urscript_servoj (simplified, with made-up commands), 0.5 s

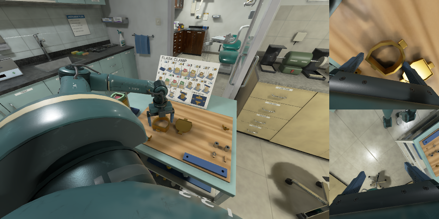R joints -20 138 36 111 -46 80 -139, 384 -244 326, 0 0 -100, 0 100 0, 110. L joints 48 86 -65 113 -99 75 91, 350 420 48, 0 0 -100, 89 -45 0, 110. Torso joints 439. Base. Head 50 40. Camera 83 65 516, 49 59 -65, 77 -64 0
right: servoj([-0.3570, 2.4100, 0.6232, 1.9337, -0.8077, 1.3985, -2.4305])
right: rq_move(0)
left: servoj([0.8414, 1.5052, -1.1398, 1.9773, -1.7311, 1.3138, 1.5883])
left: rq_move(1)
set_torso([0.439])
set_base([0.000, 0.000, 0.0000])
set_head([0.8797, 0.7057])

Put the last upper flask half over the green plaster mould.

left: servoj([0.8100, 1.4822, -1.1610, 1.9535, -1.7634, 1.2695, 1.5924])
